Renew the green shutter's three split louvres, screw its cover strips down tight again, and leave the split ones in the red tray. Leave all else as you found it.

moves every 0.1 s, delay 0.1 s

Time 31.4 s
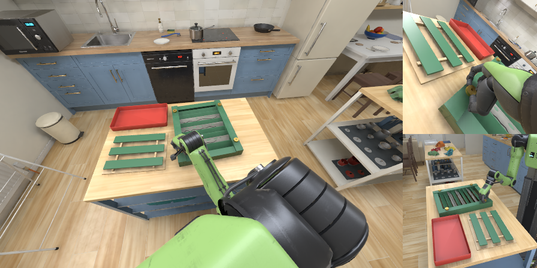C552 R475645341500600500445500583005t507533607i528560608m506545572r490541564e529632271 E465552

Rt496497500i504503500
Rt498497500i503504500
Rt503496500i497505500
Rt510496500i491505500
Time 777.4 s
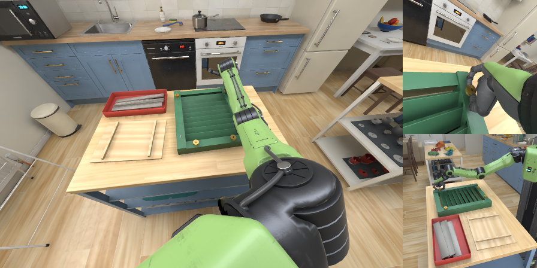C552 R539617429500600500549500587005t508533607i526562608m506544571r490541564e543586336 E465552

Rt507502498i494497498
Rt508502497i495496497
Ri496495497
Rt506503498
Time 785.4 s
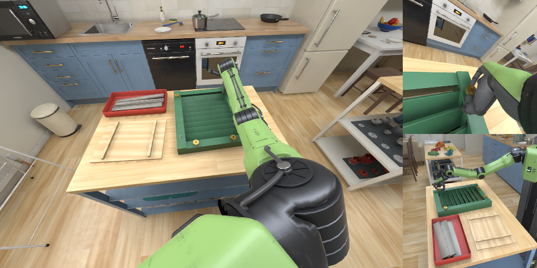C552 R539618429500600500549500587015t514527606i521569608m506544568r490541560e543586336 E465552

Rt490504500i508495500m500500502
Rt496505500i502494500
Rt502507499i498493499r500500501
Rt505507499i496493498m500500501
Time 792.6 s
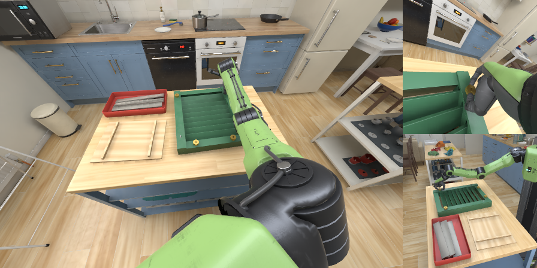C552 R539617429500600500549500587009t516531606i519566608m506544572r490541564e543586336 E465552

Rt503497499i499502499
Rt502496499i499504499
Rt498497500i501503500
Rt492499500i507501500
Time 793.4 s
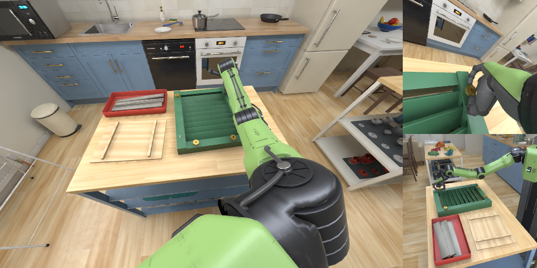C552 R539618429500600500549500587011t505529606i530565608m506544572r490541564e543586336 E465552

Rt504507499i497493499
Rt505507499i496493498
Rt504504499i496496498
Rt505503499
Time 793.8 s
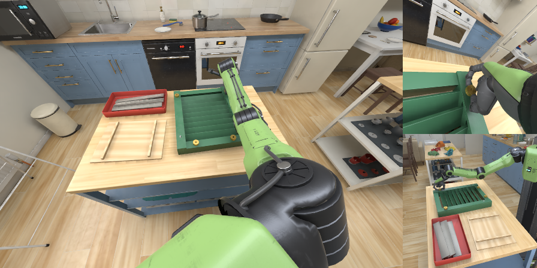C552 R539617429500600500549500587004t506534606i530560608m506544572r490541564e543586336 E465552

Rt506502499i495497498
Rt507502498i495497498
Rt508501498i494497498
Rt508502497i493496497
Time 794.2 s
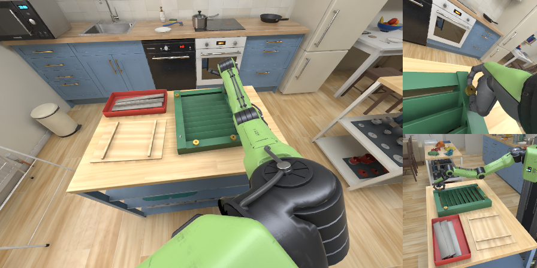C552 R539617429500600500549500587006t509533607i526564609m506544572r490541564e543586336 E465552

Rt508502497i494495497
Rt507503497i496494497
hold
Rt503498499i499500499
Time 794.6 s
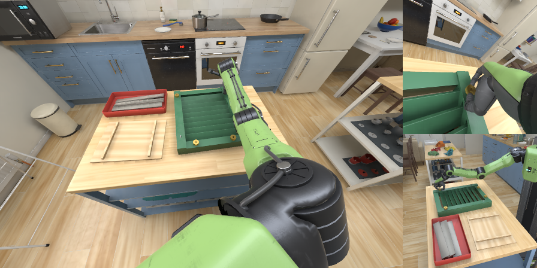C552 R539617429500600500549500587010t517531606i518566608m506544572r490541564e543586336 E465552

Rt502496499i499503499
Rt501497499
Rt495498500i504502500
Rt489501500i510499500
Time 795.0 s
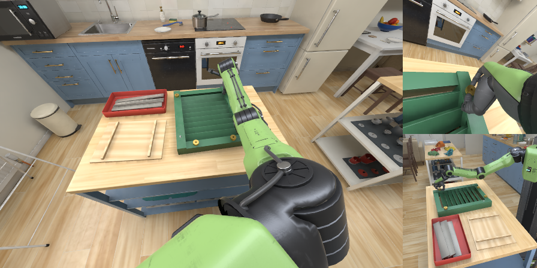C552 R539618429500600500549500587015t519527605i517568608m506544572r490541564e543586336 E465552

Rt486503500i514496500
Rt489504500i509495500
Rt496505500i503494500
Rt502506500i498493499
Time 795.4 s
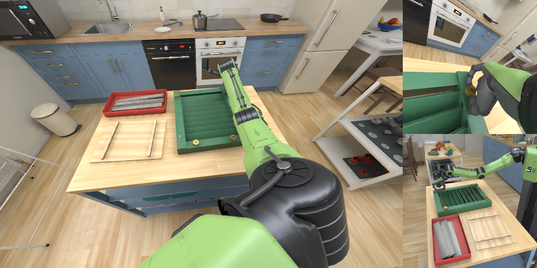C552 R539618429500600500549500587010t504530605i531564608m506544572r490541564e543586336 E465552

Rt505507499i496493498
Rt505505499
Rt505503499i497496499
Ri496497498
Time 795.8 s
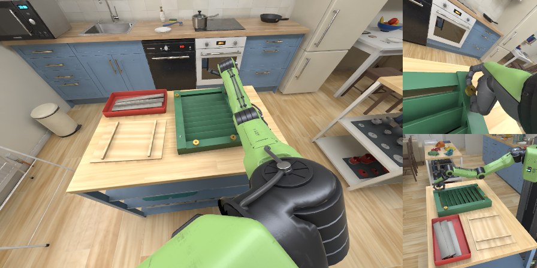C552 R539617429500600500549500587004t506534606i529561608m506544572r490541564e543586336 E465552

Rt507502498i495497498
Rt508502498i494497498
Rt508502497i493497497
Rt508502497i493495497
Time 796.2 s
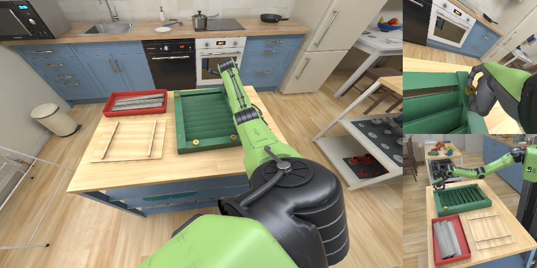C552 R539617429500600500549500587007t511533607i525564609m506544572r490541564e543586336 E465552

Rt507502497
Rt506503497
Rt504498499i499499499
Rt503497499i499502499
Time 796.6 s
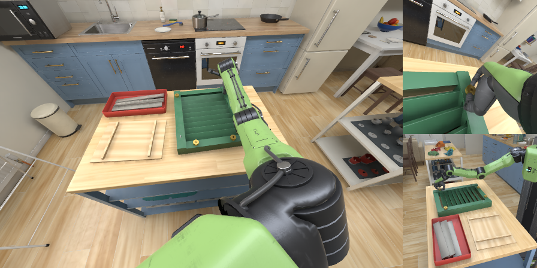C552 R539617429500600500549500587010t517530606i518566608m506544572r490541564e543586336 E465552

Rt501496499i499504499
Rt497498500i502503500
Rt491500500i508500500
Rt487502500i513497500
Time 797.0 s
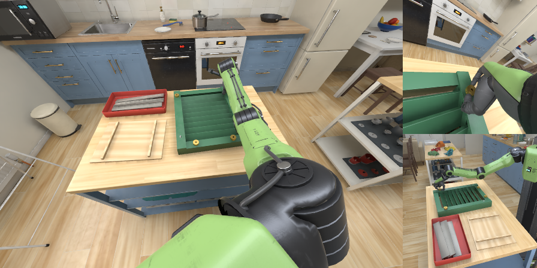C552 R539618429500600500549500587015t517527606i518569608m506544572r490541564e543586336 E465552

Rt487503500i511495500
Rt493504500i506495500
Rt500506499i500493499
Rt504508499i496492498
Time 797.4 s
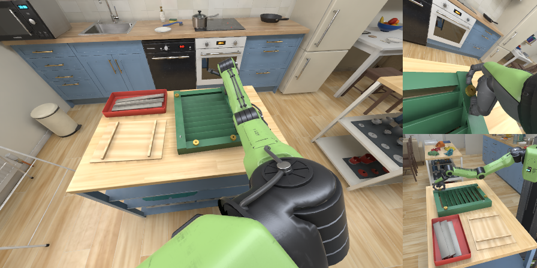C552 R539618429500600500549500587009t504530606i531564608m506544572r490541564e543586336 E465552

Rt505506499
Rt504504500i496496499
Rt505503499i496497498
Rt506502499i495497498
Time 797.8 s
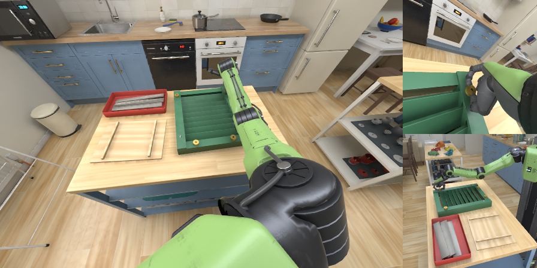C552 R539617429500600500549500587004t506534606i529561608m506544572r490541564e543586336 E465552

Rt508502498i495497498
Rt508501498i494497498
Rt509502497i494496497
Rt507502497i494495497
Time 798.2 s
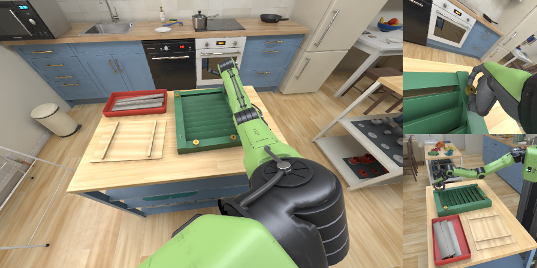C552 R539617429500600500549500587008t512532607i523565609m506544572r490541564e543586336 E465552

Rt506503497
Rt504498499i498499499
Rt503497499i499501499
Rt502496499i499503499
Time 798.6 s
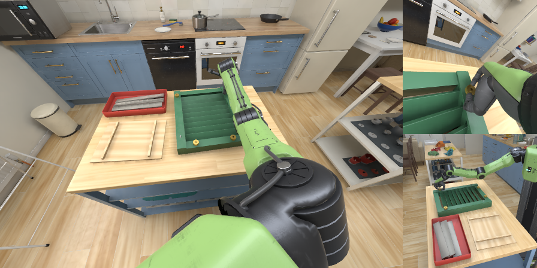C552 R539617429500600500549500587011t518530606i517566608m506544572r490541564e543586336 E465552

Rt500497500i501503500
Rt494499500i506502500
Rt488501500i511498500
Rt486503500i513495500
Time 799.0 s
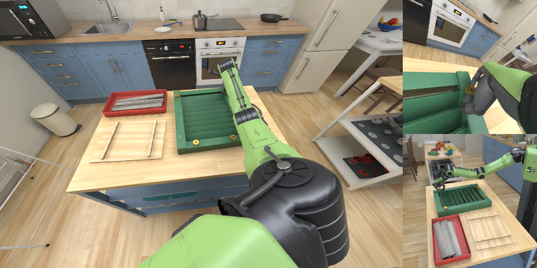C552 R539617429500600500549500587015t516527606i521569608m506544572r490541564e543586336 E465552

Rt490504500i508494500
Rt497505500i502494500
Rt503507499i497493499
Rt505508499i496493498
